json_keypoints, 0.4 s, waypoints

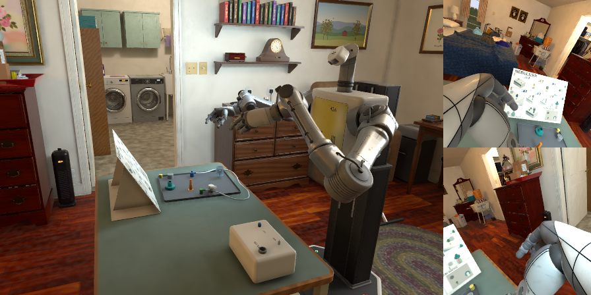R 469 -521 252, 70 35 -62, 52 -85 10, 43, tips 12 9 134, 16 89 136, 7 47 81, -11 44 71. L 538 0 364, 14 -79 -59, -99 -17 -1, 44, tips 12 -9 134, 16 -89 135, 7 -47 80, -11 -43 72. Base. Camera 1033 1076 658, -34 -89 -31, -93 36 2
{"right": {"points": [385.3, -563.6, 326.6, 453.2, -494.5, 249.1, 485.5, -547.8, 255.2], "thumb": [11.8, 9.3, 133.9], "index": [16.4, 88.8, 135.7], "middle": [6.6, 47.3, 80.7], "ring": [-11.1, 43.6, 71.1]}, "left": {"points": [521.1, 95.4, 434.7, 506.7, -5.2, 363.3, 569.3, 5.4, 364.0], "thumb": [11.7, -8.7, 134.2], "index": [16.2, -89.4, 135.5], "middle": [6.5, -47.4, 80.1], "ring": [-11.0, -43.3, 71.6]}, "base": [0.0, 0.0, 0.000]}

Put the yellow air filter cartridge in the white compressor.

{"right": {"points": [486.3, -524.2, 284.3, 564.5, -477.7, 203.1, 579.2, -517.8, 205.6], "thumb": [14.4, 24.0, 133.9], "index": [16.5, 76.8, 135.7], "middle": [6.3, 47.0, 80.8], "ring": [-11.3, 43.2, 71.7]}, "left": {"points": [521.3, 95.9, 464.8, 516.3, -3.2, 393.8, 559.9, 4.1, 394.3], "thumb": [14.2, -23.0, 134.2], "index": [16.2, -78.9, 135.5], "middle": [6.2, -46.9, 80.8], "ring": [-11.1, -43.4, 70.9]}}
